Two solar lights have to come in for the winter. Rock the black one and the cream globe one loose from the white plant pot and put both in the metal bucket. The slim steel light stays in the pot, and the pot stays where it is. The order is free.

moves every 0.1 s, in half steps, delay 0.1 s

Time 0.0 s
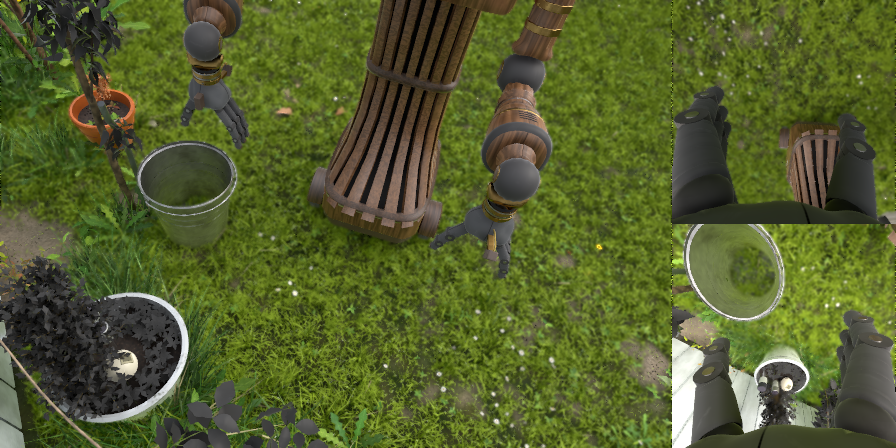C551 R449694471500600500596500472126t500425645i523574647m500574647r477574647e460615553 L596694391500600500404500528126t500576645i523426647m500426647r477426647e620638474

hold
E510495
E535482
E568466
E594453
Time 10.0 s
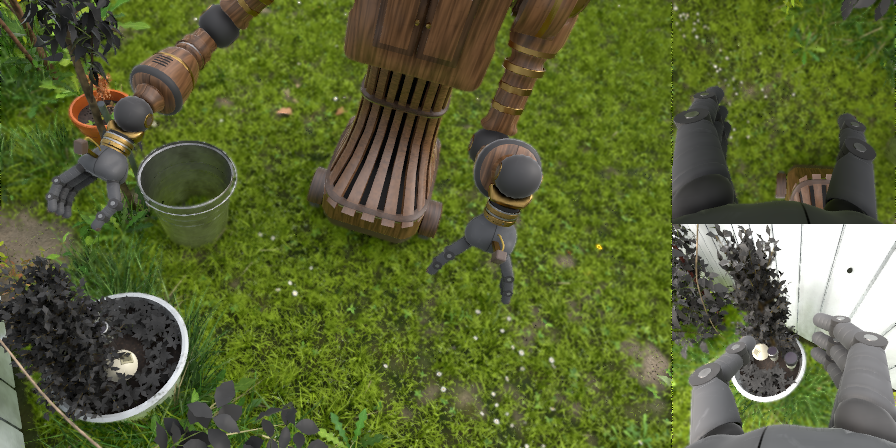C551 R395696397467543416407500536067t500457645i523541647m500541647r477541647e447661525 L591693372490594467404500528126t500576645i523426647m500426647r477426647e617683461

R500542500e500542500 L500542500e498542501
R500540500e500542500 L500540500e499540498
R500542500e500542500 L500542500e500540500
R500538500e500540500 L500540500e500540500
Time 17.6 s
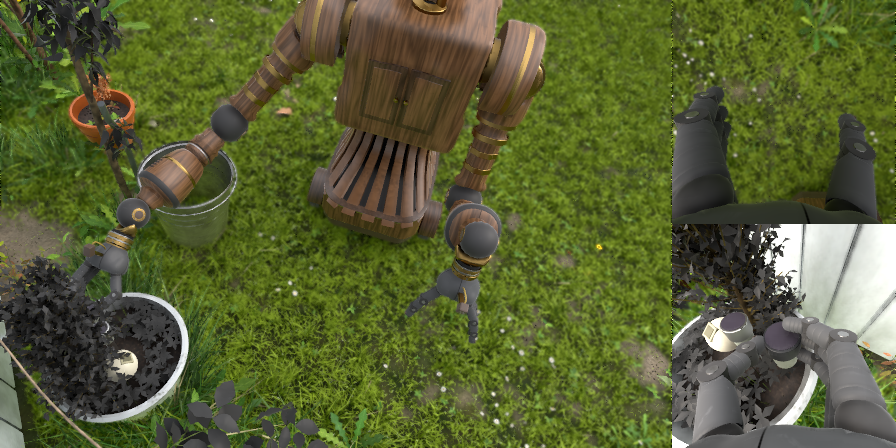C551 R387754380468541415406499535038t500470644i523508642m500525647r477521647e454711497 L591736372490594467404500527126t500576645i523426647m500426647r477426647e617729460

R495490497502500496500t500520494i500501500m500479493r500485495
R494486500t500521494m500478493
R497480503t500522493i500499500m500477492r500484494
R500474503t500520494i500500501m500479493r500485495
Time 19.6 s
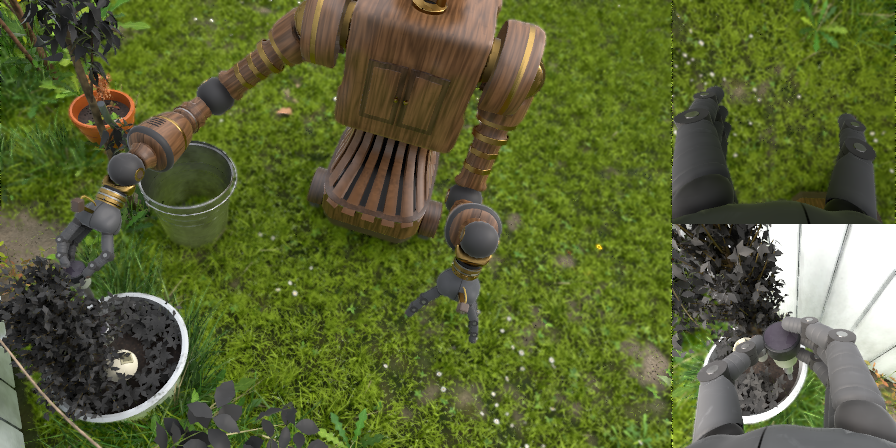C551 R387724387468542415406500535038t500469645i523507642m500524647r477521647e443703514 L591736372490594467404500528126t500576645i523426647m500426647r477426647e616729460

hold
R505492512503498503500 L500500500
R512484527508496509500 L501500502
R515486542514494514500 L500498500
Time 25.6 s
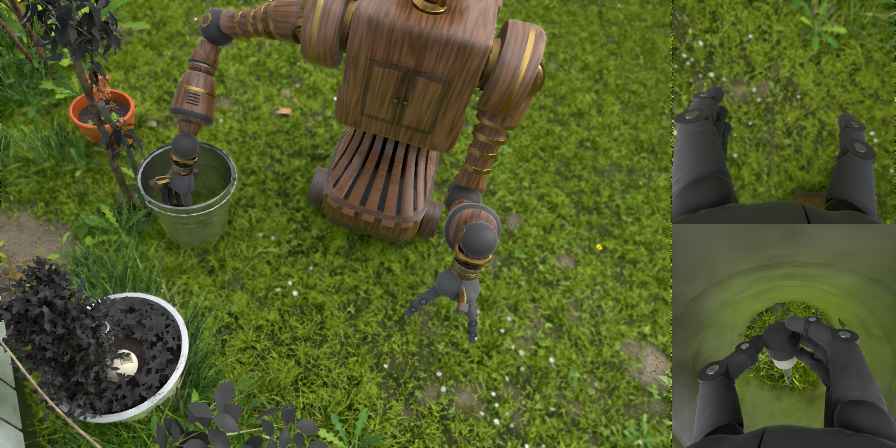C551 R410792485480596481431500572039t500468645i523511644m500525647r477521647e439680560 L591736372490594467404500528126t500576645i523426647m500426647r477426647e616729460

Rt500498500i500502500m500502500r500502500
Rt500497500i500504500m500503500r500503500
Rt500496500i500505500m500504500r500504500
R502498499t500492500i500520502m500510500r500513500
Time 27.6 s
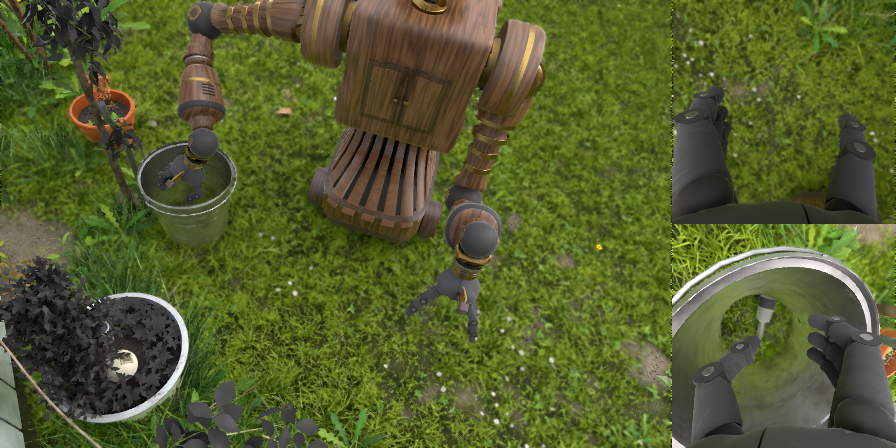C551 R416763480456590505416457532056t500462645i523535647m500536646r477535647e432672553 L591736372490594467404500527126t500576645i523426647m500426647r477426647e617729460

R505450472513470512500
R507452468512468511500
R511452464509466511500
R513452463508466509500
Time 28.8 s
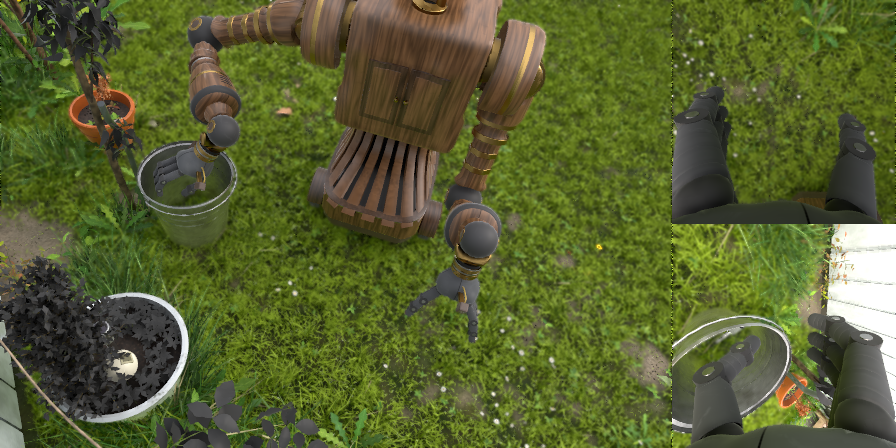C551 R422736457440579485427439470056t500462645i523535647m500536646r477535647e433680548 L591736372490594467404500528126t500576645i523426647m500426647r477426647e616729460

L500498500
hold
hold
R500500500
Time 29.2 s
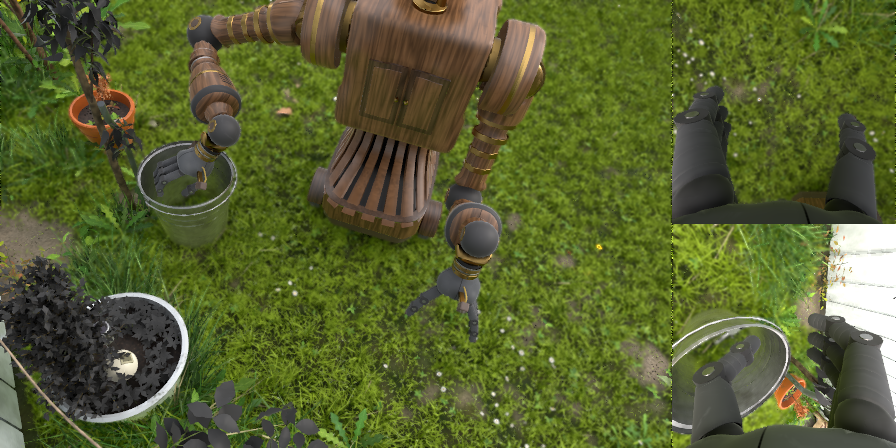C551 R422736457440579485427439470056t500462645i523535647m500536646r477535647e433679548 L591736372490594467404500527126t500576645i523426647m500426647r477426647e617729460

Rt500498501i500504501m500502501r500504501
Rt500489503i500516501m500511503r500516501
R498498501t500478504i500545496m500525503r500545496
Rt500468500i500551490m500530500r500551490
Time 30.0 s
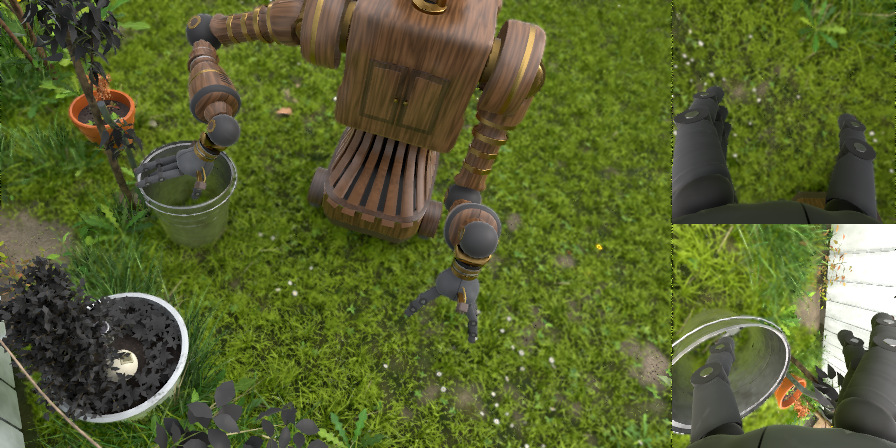C551 R422736457440579485427439471126t500427645i523600631m500573647r477597633e433679548 L591736372490594467404500528126t500576645i523426647m500426647r477426647e616729460

hold
R500498497503498500500t500501500i500501499m500496501
R501494492504492502500t500506502i500498502m500490503r500498502
R501490483508484504500t500504501i500501500m500498501r500500499
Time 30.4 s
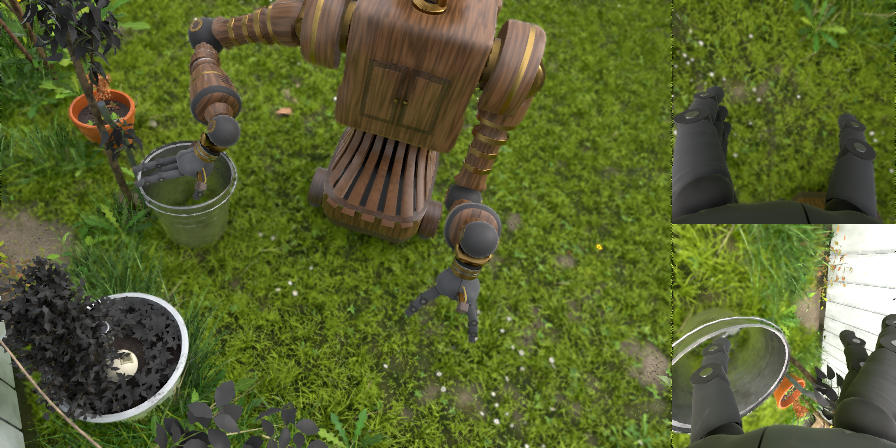C551 R422736456440579485428439468126t500427645i523602630m500570647r477602629e434681547 L591736372490594467404500528126t500576645i523426647m500426647r477426647e616729460

R502486475515476506500t500509503i500498502m500486504r500499501
R501484470518472506500t500501499i500501499m500501498r500501499
R501482467518472506500t500502499m500500498
R503482466518472506500m500504497
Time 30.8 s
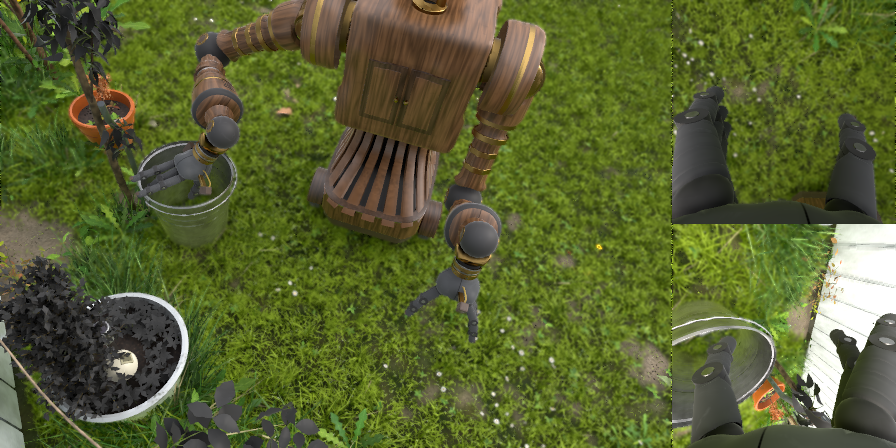C551 R422732450441579483439442447116t500432646i523600632m500565648r477601631e439693543 L591736372490594467404500528126t500576645i523426647m500426647r477426647e616729460

R501482467519472507500t500502499m500499499
R501482467518470509500t500503499m500497499
R503482466518470509500t500504499m500496499
R503482466519472507500t500504500m500496500
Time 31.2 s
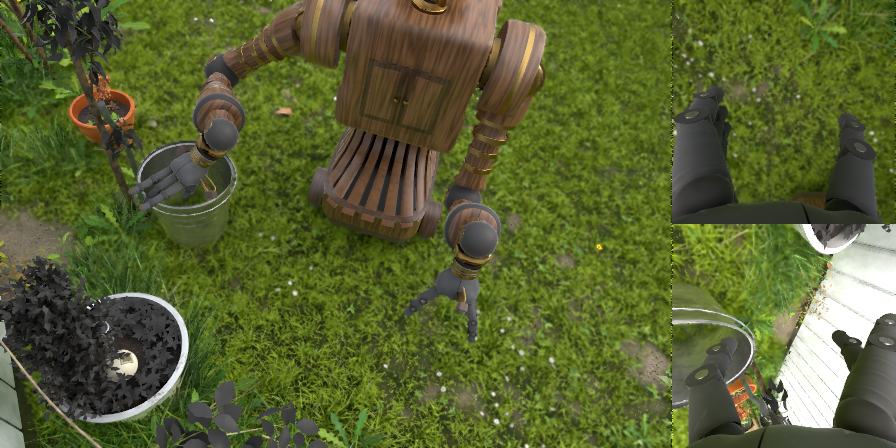C551 R422728442440578481458449425110t500435645i523600631m500562646r477601631e446704536 L591736372490594467404500528126t500576645i523426647m500426647r477426647e616729460

R503482463519472507500t500503500m500495500
R503482463519470507500t500503500m500495500
R503482463519470507500t500503500m500495500
R504482465519472507500t500508500m500495500
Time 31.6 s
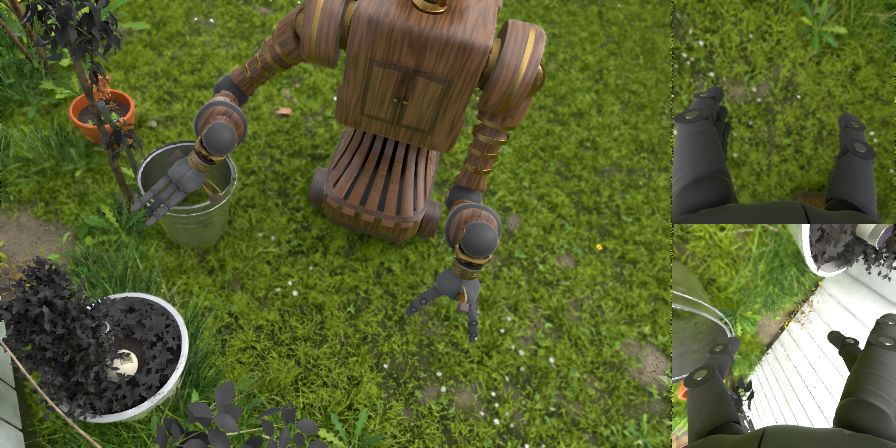C551 R423725434441578479476459412102t500438645i523600631m500558646r477601631e452712525 L591736372490594467404500527126t500576645i523426647m500426647r477426647e617729460

R503482466518472509500t500503500m500495500
R503482466519472510500t500509500m500495500
R503482466521472509500t500501500m500496500
R503482466519472507500t500508501i500500499m500484500r500499500
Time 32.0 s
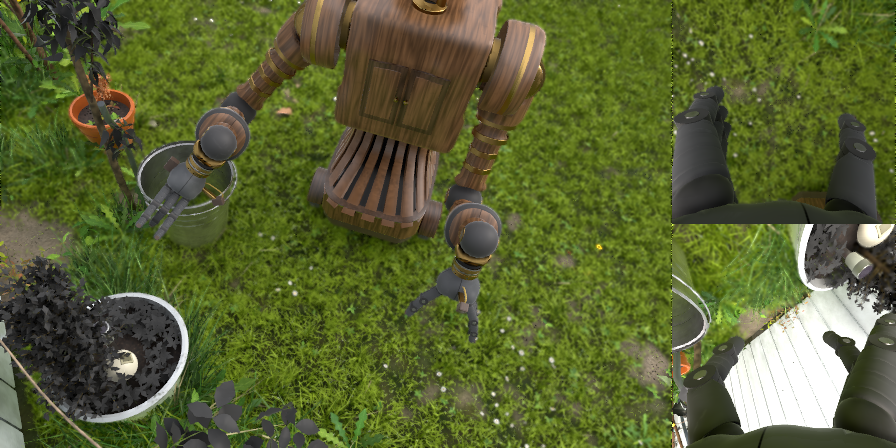C551 R424721426441577478499472404090t500444645i523600631m500552646r477601631e459717514 L591736372490594467404500528126t500576645i523426647m500426647r477426647e616729460

R503482466519472507500t500499500i500503498m500497500r500502498
R504482465521472509500t500508499m500497500
R504482465521472509500t500506500i500503497m500492500r500503497
R504482465519472507500t500501499i500503497m500500499r500504497
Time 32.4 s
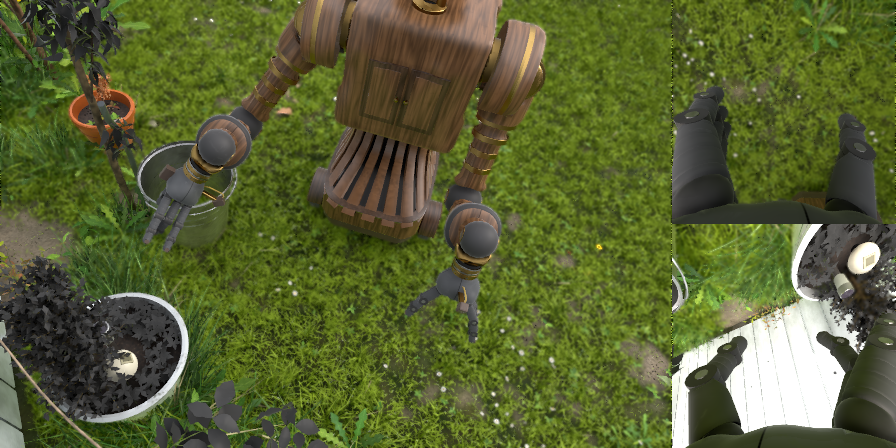C551 R425717418441577477521487403078t500449645i523600631m500545647r477599632e464719503 L591736372490594467404500528126t500576645i523426647m500426647r477426647e616729460

R504482465519472507500t500503500m500501500
R504480465519472510500i500503498
R504480465519472510500
R504482465519472507500i500504497
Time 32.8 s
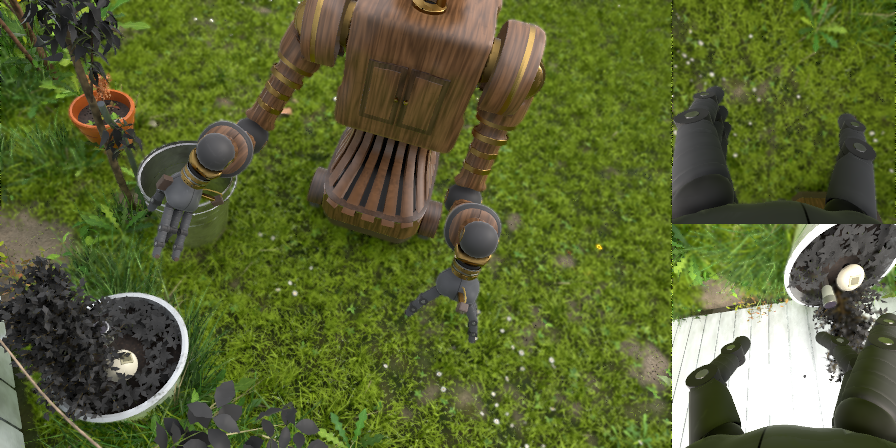C551 R426713409441577476544506410077t500451645i523601631m500546647r477602629e469719492 L591736372490594467404500527126t500576645i523426647m500426647r477426647e616729460

R506482466521472509500i500502498
R506482466521474509500
R504482465521474509500
R503482466521474509500i500502498
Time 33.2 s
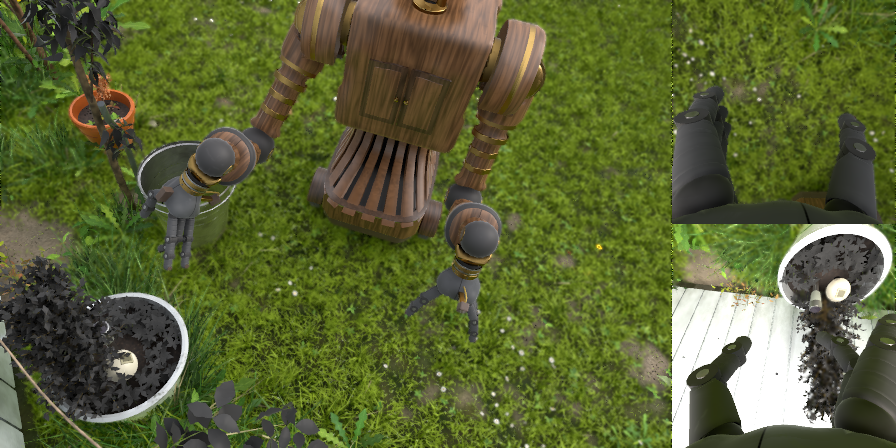C551 R427709403441577476559521422077t500452645i523600631m500546647r477603629e474717482 L591736372490594467404500528126t500576645i523426647m500426647r477426647e616729460

R504482465519472507500i500503497
R504482465519472507500
R506482466521474509500
R506480466519474510500
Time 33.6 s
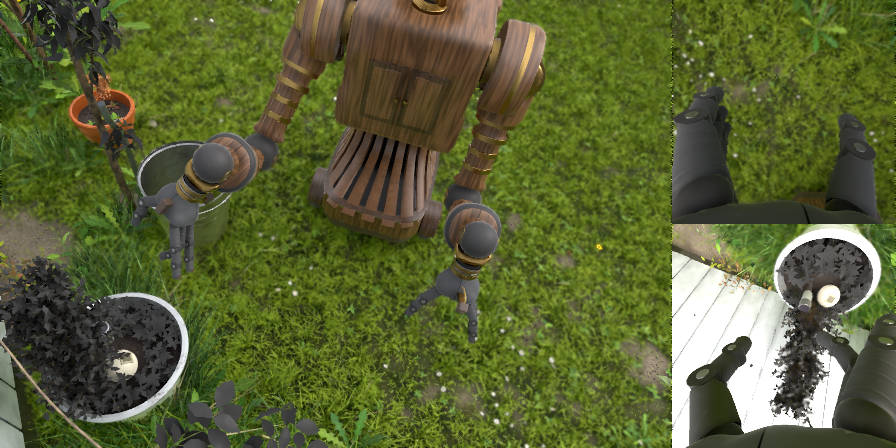C551 R428706395441578477571536440077t500452645i523600631m500546647r477603629e477714473 L591736372490594467404500528126t500576645i523426647m500426647r477426647e616729460

R509480464519472510500i500504497 L501500502
R506482464521472509500
R506482464521472509500i500502498
R506482466521474509500
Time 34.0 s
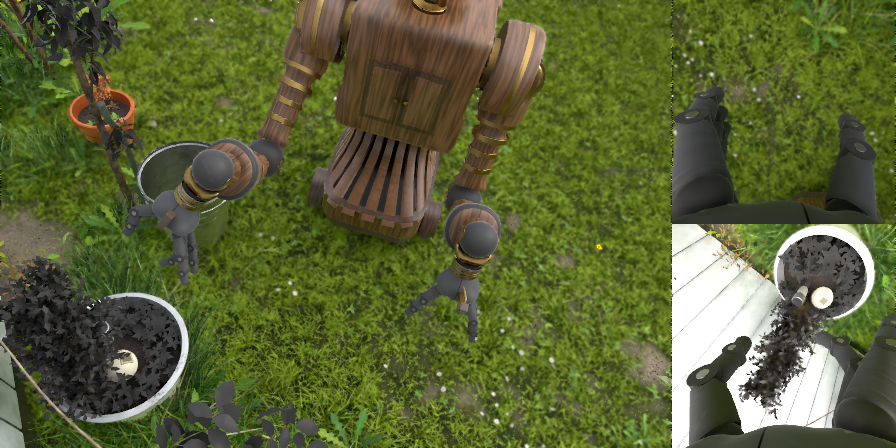C551 R429702387441577476579549463077t500452645i523603629m500546647r477603629e481710465 L591736372490594467404500528126t500576645i523426647m500426647r477426647e616729460

R506482466521474509500
R506482466521472509500
R506482466521472509500
R506480466519474510500
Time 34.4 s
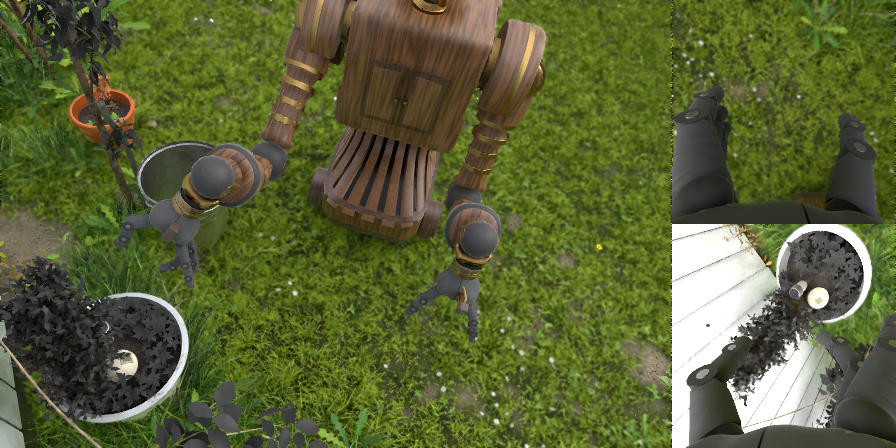C551 R430697378441577476580559492077t500452645i523603629m500546647r477603629e484705458 L591736372490594467404500528126t500576645i523426647m500426647r477426647e616729460

R508482467519474510500
R507482468521474509500
R505480469521474509500 L500498500
R505484472516478507500
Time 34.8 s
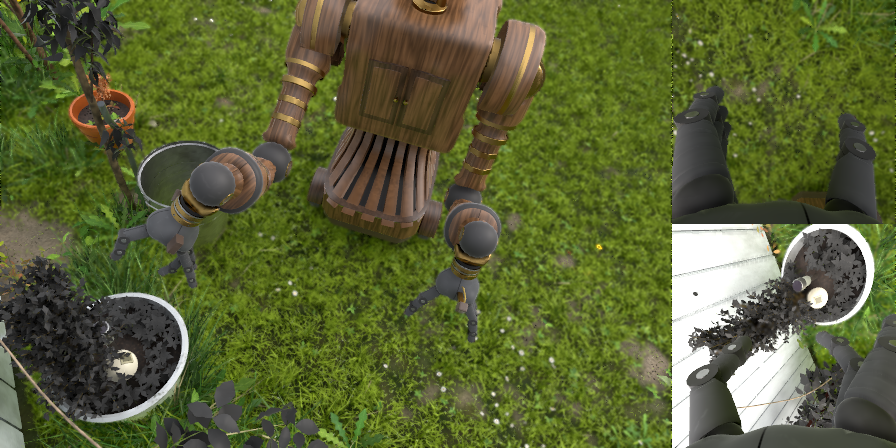C551 R431693371440577477575564517077t500452645i523603629m500546647r477603629e486700452 L591736372490594467404500528126t500576645i523426647m500426647r477426647e616729460

R506490476512484505500
R504492486507490502500 L501498502
hold
R500498500500498500500
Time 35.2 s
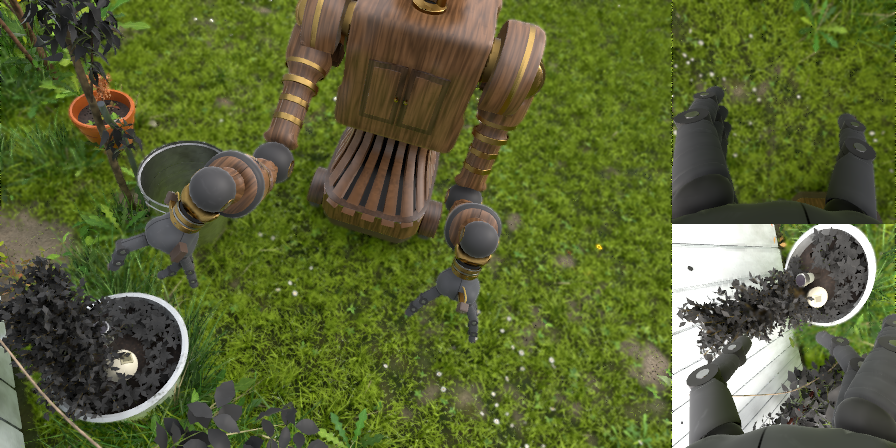C551 R432692369441577477573564524077t500452645i523603629m500546647r477603629e487697449 L591736372490594467404500527126t500576645i523426647m500426647r477426647e617729460

L500500500
hold
hold
R498500501
hold
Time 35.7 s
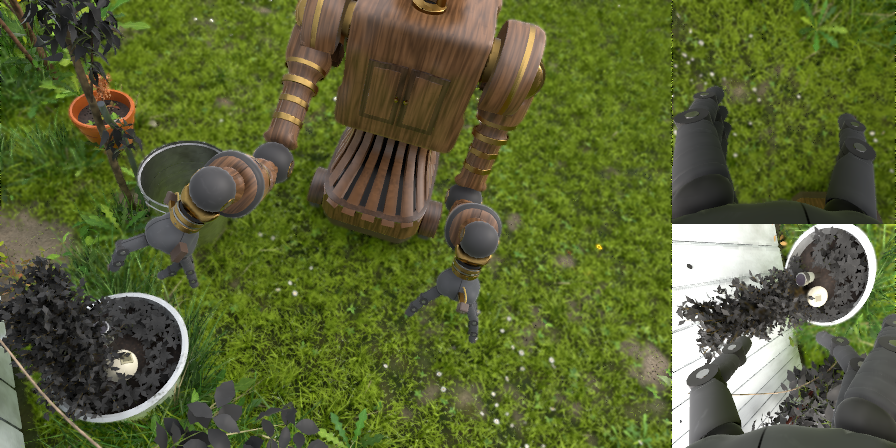C551 R432692369441577476573564525077t500452645i523603629m500546647r477603629e487697449 L591736372490594467404500528126t500576645i523426647m500426647r477426647e617729460

R500498503
hold
hold
L500498500
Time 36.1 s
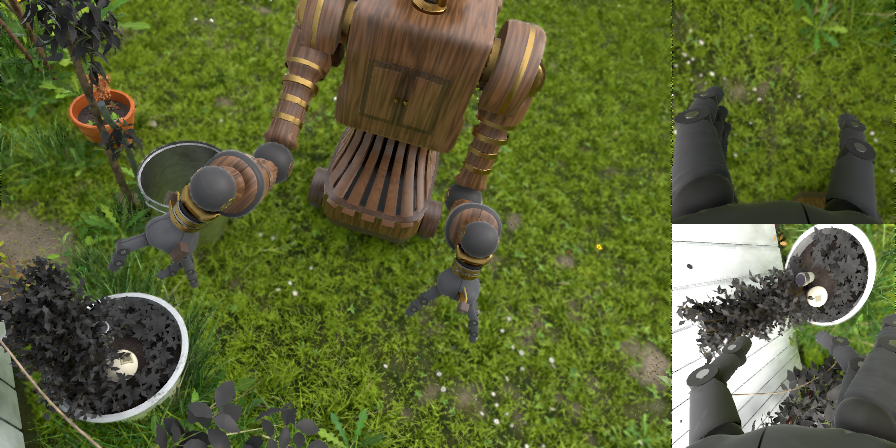C551 R432692369441577476573564525077t500452645i523603629m500546647r477603629e487697450 L591736373490594467404500527126t500576645i523426647m500426647r477426647e617729460

R498502501 L497500500
R498508501e500510500 L497508500e494508500
R500522500e500524500 L499522498e497522500
R500538500e501538502 L500538500e500536500
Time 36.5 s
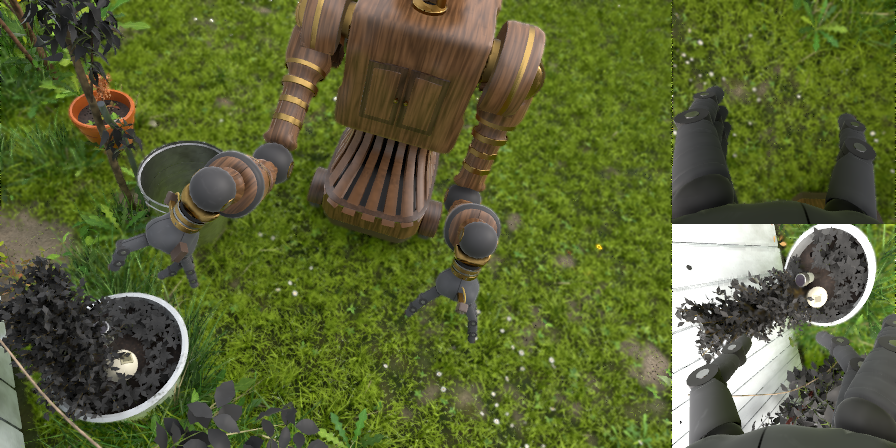C551 R432695369441577476573564525077t500452645i523603629m500546647r477603629e486700450 L591739372490594467404500528126t500576645i523426647m500426647r477426647e616731460

R500548500e503546503 L500548500e501542504
R500548500e503546503 L500550500e501542504
R500544500e501544502 L500544500e501540502
R502540499e503542500 L503540500e503540500
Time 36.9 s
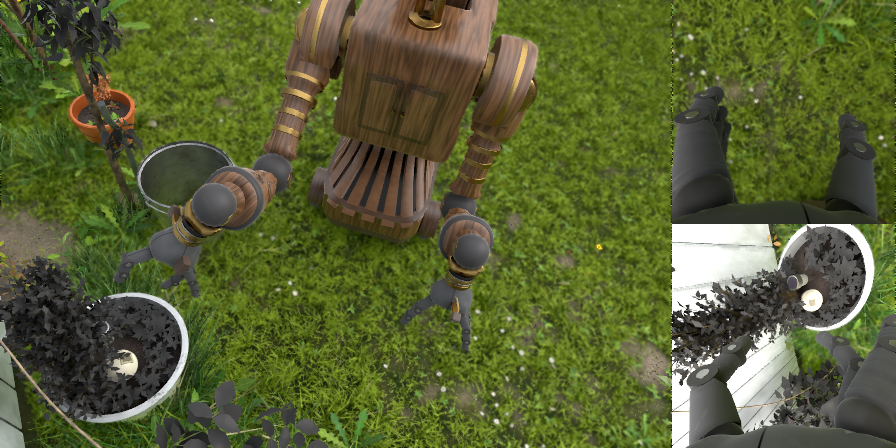C551 R432706369441577476573564525077t500452645i523603629m500546647r477603629e487710450 L591749372490594467404500528126t500576645i523426647m500426647r477426647e616741461

R502538499e502540499 L503538500e502540499
R502538499e502540499 L501538502e500540500
R500534500e502540499 L500534500e499540498
R500524500e499534496 L500524500e496538493
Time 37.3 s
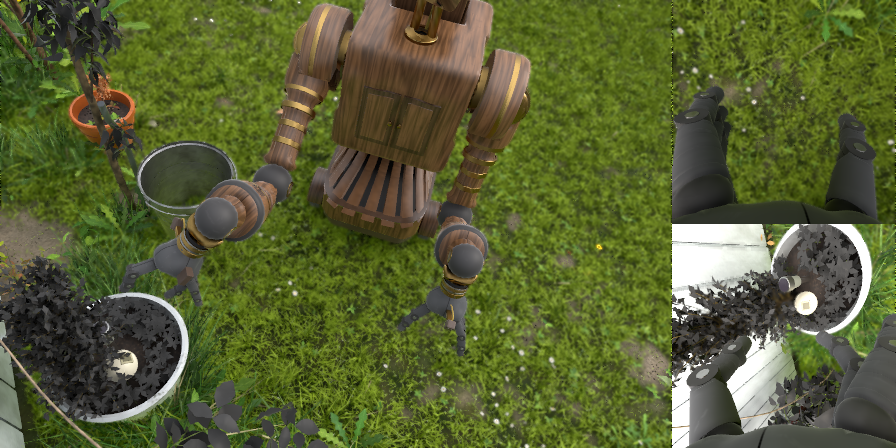C551 R432714369441577476573564525077t500452645i523603629m500546647r477603629e487719450 L591758372490594467404500528126t500576645i523426647m500426647r477426647e616750461

R500510500 L500510500
R502500499
hold
L503502500
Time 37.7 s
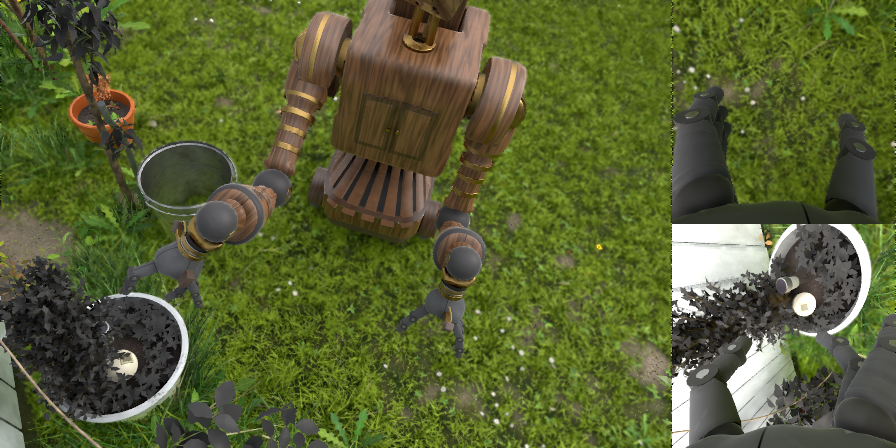C551 R432716369441577476573564525077t500452645i523603629m500546647r477603629e487720450 L591759372490594467404500527126t500576645i523426647m500426647r477426647e616752460

hold
L502498499
L509492492
L521482482497500500500
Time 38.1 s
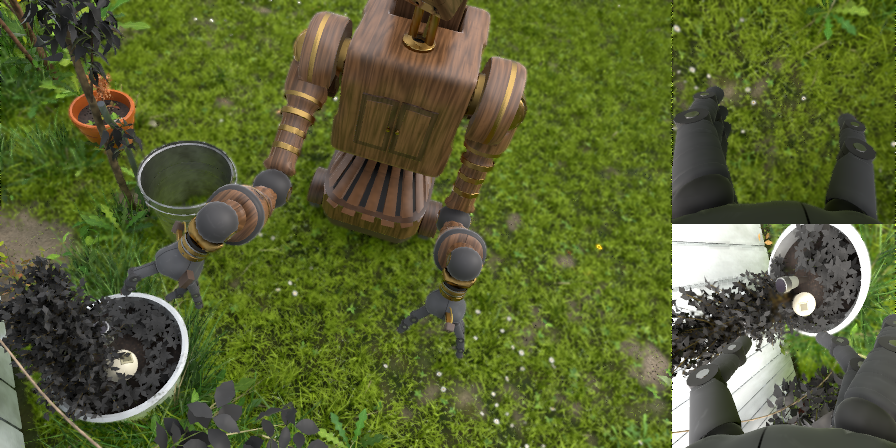C551 R432716369441577476573564525077t500452645i523603629m500546647r477603629e487721450 L593758371490594467404500528126t500576645i523426647m500426647r477426647e618752459

L537468469493500501500
L550458457491500502500
L559452452491500502500
L562450453491500502500
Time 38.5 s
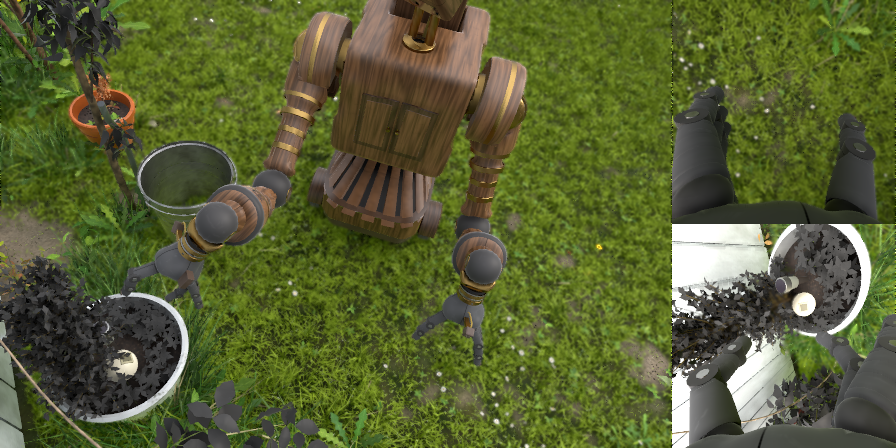C551 R432716369441577476573564525077t500452645i523603629m500546647r477603629e487721450 L603750363490592462404500527126t500576645i523426647m500426647r477426647e634748449

R500500500 L561450448491500502500
R498500501 L558450448490502503500
L558450448490502503500
R498500501 L560452450491500502500
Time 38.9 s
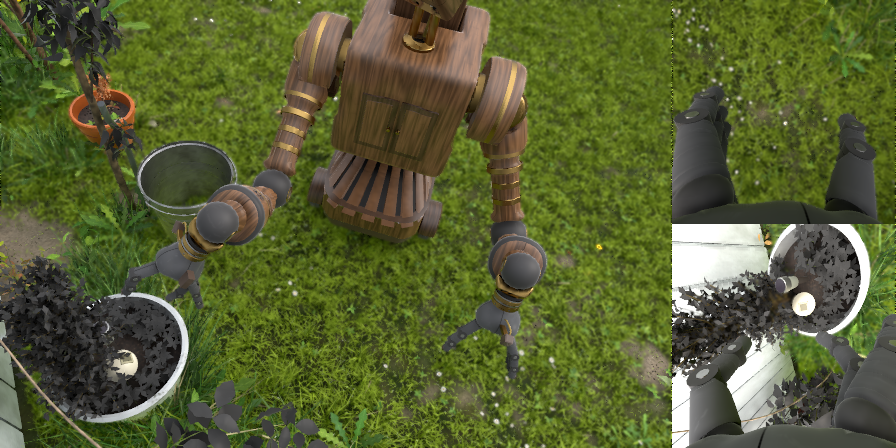C551 R432716369441577476573564525077t500452645i523603629m500546647r477603629e487721450 L617738350487588455404500528126t500576645i523426647m500426647r477426647e654738440

L558452451491500502500
L556454455491500502500
L544464465494500502500
L530476477496500501500
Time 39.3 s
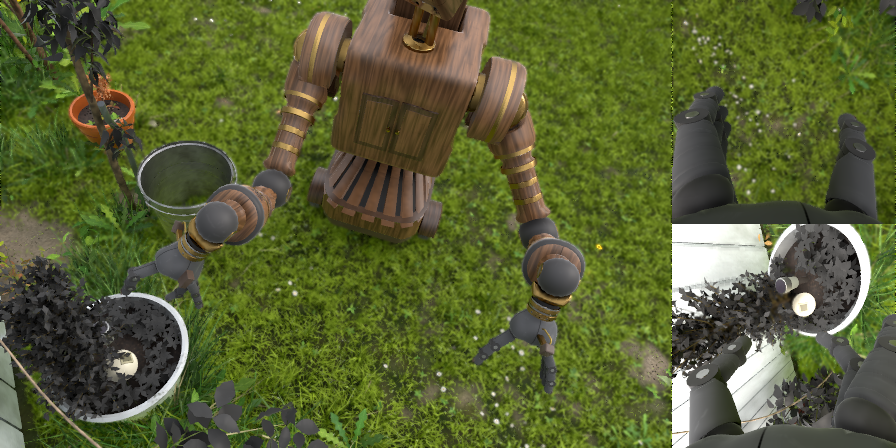C551 R432716369441577476573564525077t500452645i523603629m500546647r477603629e486721450 L628729341486586451404500528126t500576645i523426647m500426647r477426647e666727434

R500498500 L515488490
R502498499 L506494498
hold
R502498499
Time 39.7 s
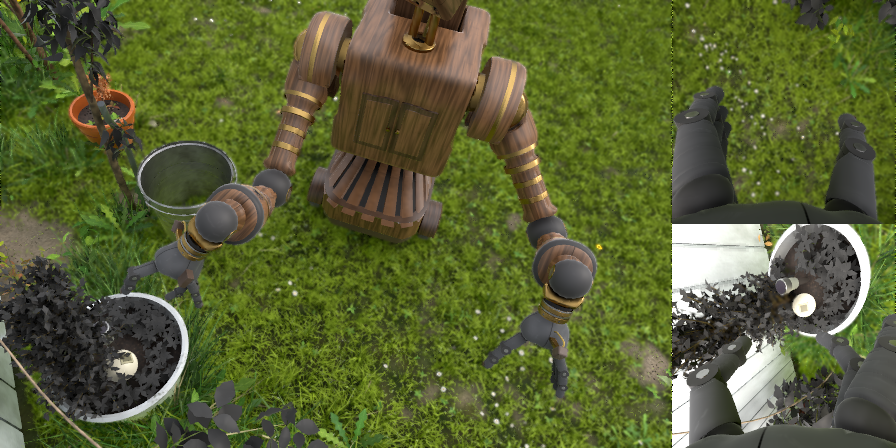C551 R432716369441577476573564525077t500452645i523603629m500546647r477603629e486721450 L629728340486586450404501528126t500576645i523426647m500426647r477426647e668726434

R502498499 L501500502
R502508499e502510499 L501508502e504510502
R500524500e502524499 L500522500e501524502
R500538500e501538502 L498538501e500536503
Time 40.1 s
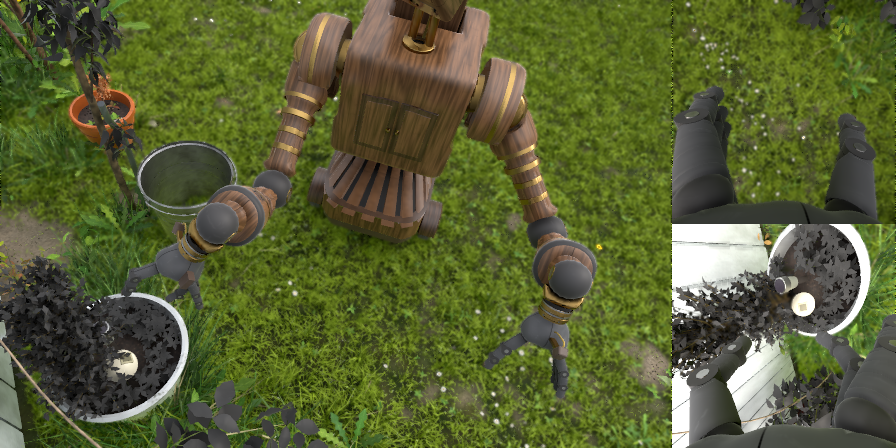C551 R432718369441577476573564525077t500452645i523603629m500546647r477603629e487723450 L630731340486585450404501528126t500576645i523426647m500426647r477426647e668728434

R498546501e503544503 L498548501e500544506
R498546501e501546504 L497548500e498546504
R498542501e500544503 L499544498e498542501
R498538501e500540500 L500536500e500540500
